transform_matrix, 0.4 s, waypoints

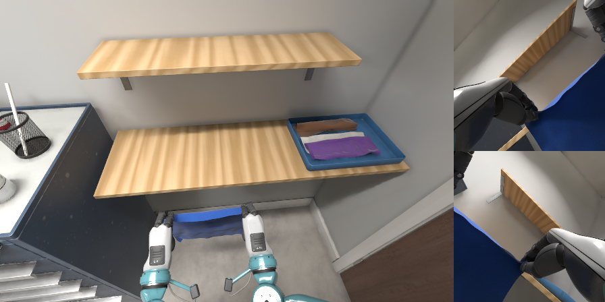R 408 -94 12, 87 -1 -50, 50 -1 87, 0, tips 15 39 125, 21 49 125, 7 46 125. L 406 120 12, 87 -1 -50, -50 1 -87, 0, tips 14 -40 125, 20 -50 126, 5 -47 126. Base. Camera 140 -9 562, 67 -8 -74, -12 -99 0
right matrix: 0.012 0.500 0.866 0.408 1.000 -0.007 -0.010 -0.094 0.001 0.866 -0.500 0.012; gripper: 0.000; thumb: 0.015 0.039 0.125; index: 0.021 0.049 0.125; middle: 0.007 0.046 0.125
left matrix: -0.016 -0.500 0.866 0.406 -1.000 0.007 -0.015 0.120 0.001 -0.866 -0.500 0.012; gripper: 0.000; thumb: 0.014 -0.040 0.125; index: 0.020 -0.050 0.126; middle: 0.005 -0.047 0.126
base: 0.000 0.000 0.000

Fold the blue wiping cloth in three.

right matrix: 0.012 0.501 0.866 0.408 1.000 -0.006 -0.010 -0.094 0.001 0.866 -0.501 0.012; thumb: 0.018 0.064 0.114; index: 0.019 0.032 0.117; middle: 0.005 0.038 0.120
left matrix: -0.016 -0.500 0.866 0.406 -1.000 0.007 -0.014 0.120 0.001 -0.866 -0.500 0.012; thumb: 0.017 -0.066 0.114; index: 0.019 -0.034 0.118; middle: 0.005 -0.039 0.121
